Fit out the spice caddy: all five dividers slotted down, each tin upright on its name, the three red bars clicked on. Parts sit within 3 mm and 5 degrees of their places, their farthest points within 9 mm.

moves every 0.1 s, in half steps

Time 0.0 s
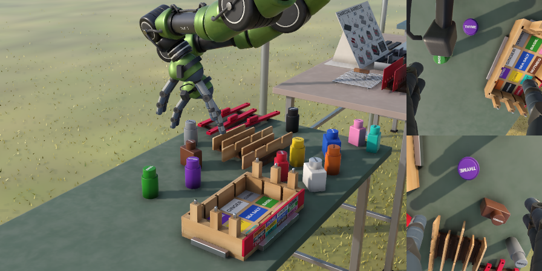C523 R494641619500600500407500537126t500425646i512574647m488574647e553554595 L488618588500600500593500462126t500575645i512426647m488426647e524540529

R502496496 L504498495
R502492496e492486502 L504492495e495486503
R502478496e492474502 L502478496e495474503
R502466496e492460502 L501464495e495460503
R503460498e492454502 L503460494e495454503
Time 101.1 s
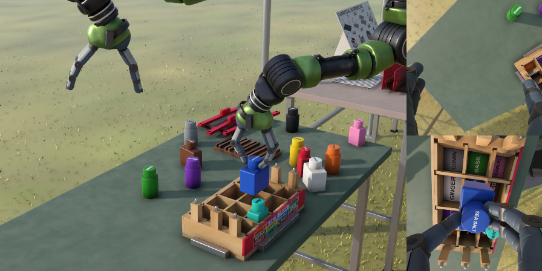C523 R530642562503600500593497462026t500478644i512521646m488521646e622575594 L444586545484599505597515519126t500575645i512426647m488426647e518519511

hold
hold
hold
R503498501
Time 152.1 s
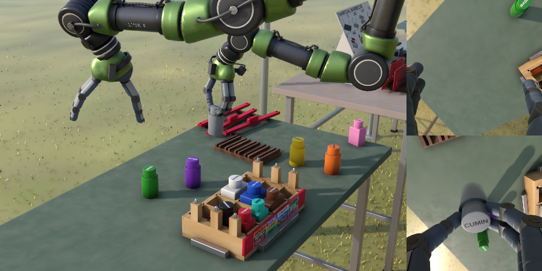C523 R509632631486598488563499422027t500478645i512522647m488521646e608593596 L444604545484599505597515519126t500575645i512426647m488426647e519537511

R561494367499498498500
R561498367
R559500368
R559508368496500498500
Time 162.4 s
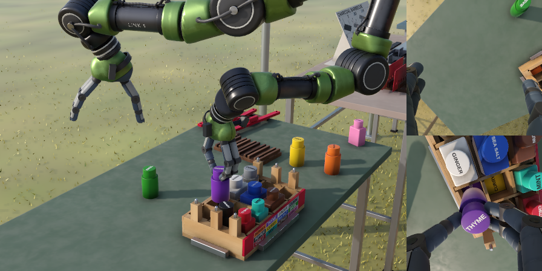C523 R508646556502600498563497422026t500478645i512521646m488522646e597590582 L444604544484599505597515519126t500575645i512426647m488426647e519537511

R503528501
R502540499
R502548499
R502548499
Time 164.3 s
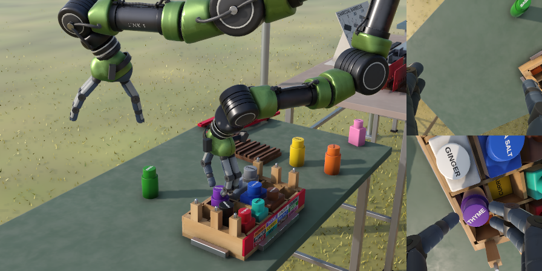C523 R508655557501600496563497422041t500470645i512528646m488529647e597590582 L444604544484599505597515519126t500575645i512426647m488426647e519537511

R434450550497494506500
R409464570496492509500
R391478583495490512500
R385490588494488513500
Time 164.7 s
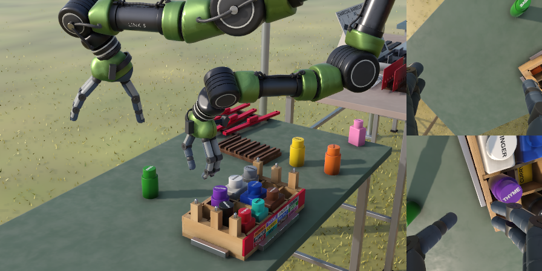C523 R494648567497600494567498426045t500468645i512530646m488530647e590588583 L444604544484599505597515519126t500575645i512426647m488426647e519537511

R384494591492488514500
R384498591492488514500
R390498585494488513500
R401498577494490510500
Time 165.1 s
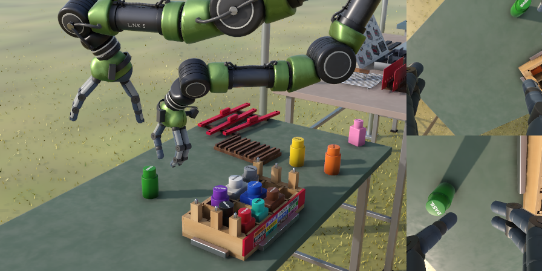C523 R473647582490599489572499431045t500468645i512530646m488530647e577583587 L444604545484599505597515519126t500575645i512426647m488426647e519537511

R422498560
R445498544499496505500
R469498523
R490496511499500503500
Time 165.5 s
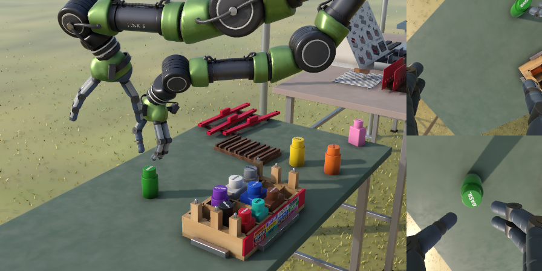C523 R461648591488598486574500433045t500468645i512530646m488530647e567578590 L444604545484599505597515519126t500575645i512426647m488426647e519538511

hold
hold
R502498499
hold
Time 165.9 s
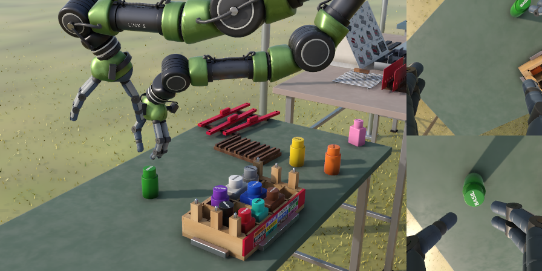C523 R461647591487598486574500433045t500468645i512530646m488530647e567577591 L444604545484599505597515519126t500575645i512426647m488426647e519538511

hold
R503520501
R504542500
R504562500
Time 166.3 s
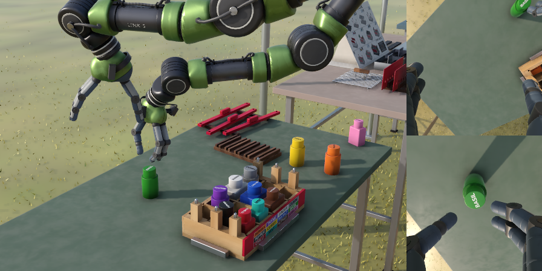C523 R461650591487598486574500433045t500468645i512530646m488530647e566577590 L444604545484599505597515519126t500575645i512426647m488426647e519538511

R504568500
R503558501
R502540499
R502520499
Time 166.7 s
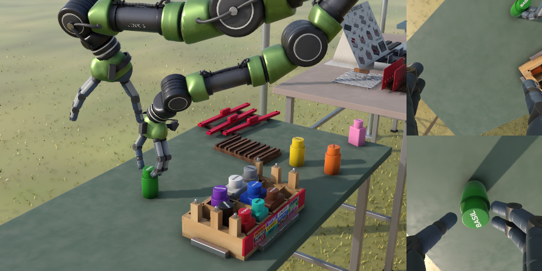C523 R461661592488598486574500433045t500468645i512530646m488530647e562574590 L444604545484599505597515519126t500575645i512426647m488426647e519538511

hold
R504500500
hold
hold
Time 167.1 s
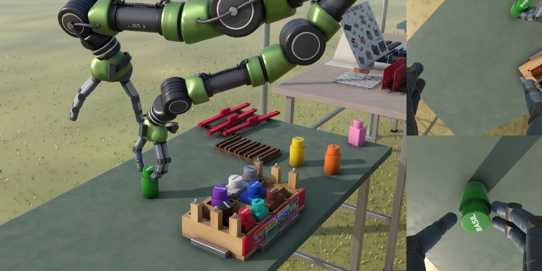C523 R461662591487598486574500433045t500468645i512530646m488530647e561573590 L444604545484599505597515519126t500575645i512426647m488426647e519538511

hold
hold
R504496500
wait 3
Rt500503501i500496500m500495500
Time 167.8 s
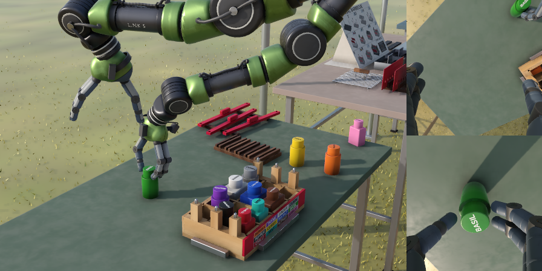C523 R461662591487598486574500433045t500468645i512530646m488530647e561573590 L444604545484599505597515519126t500575645i512426647m488426647e519538511

Rt500504501i500495500
Rt500504500m500495500
Rt500505500i500495500m500495500
Rt500505500i500495500m500495500
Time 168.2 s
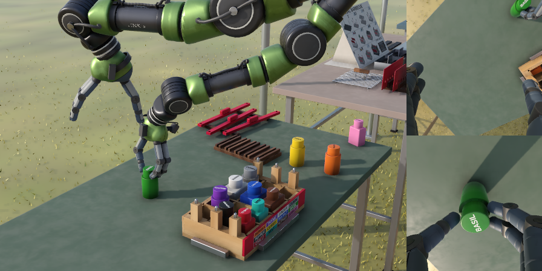C523 R461662591487598486574500433035t500473645i512525646m488525647e561573590 L444604545484599505597515519126t500575645i512426647m488426647e519538511

Rt500505500m500495500
Rt500505500i500495500m500495500
Rt500504499i500497499m500497499
Rt500512496i500491497m500491497
R504498500t500520492i500485495m500485495
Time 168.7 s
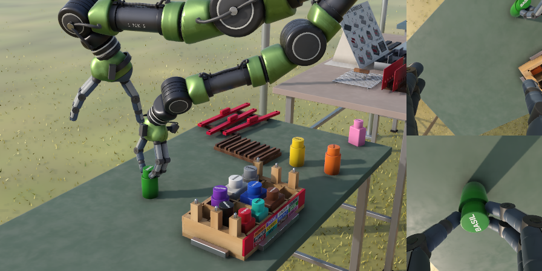C523 R461662591487598486574500433029t500476646i512523647m488522647e561573590 L444604545484599505597515519126t500575645i512426647m488426647e519538511

R504494500m500486495
R504480500t500514495i500488496m500489496
R504460500m500488496
R512432497500504500500t500513496
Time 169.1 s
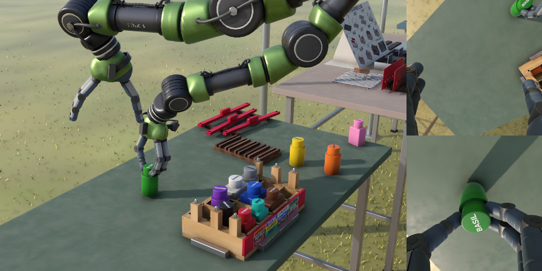C523 R461661591487598486574500433027t500478645i512522646m488522647e563575590 L444604545484599505597515519126t500575645i512426647m488426647e519538511

R527410495500506500500
R557398490500510500500t500515494i500486495m500486495
R585400483499514498500t500517494i500485495m500485495
R612416478499516498500t500519492i500483494m500483494
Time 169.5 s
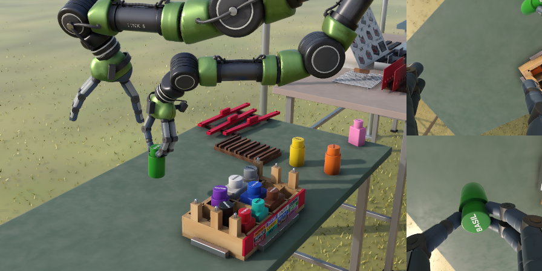C523 R469644590486598487570500429027t500478645i512522646m488521647e576583590 L444604545484599505597515519126t500575645i512426647m488426647e519538511

R629434475499518498500
R640452474499520498500
R643464474498522497500t500518493
R644476473498522497500
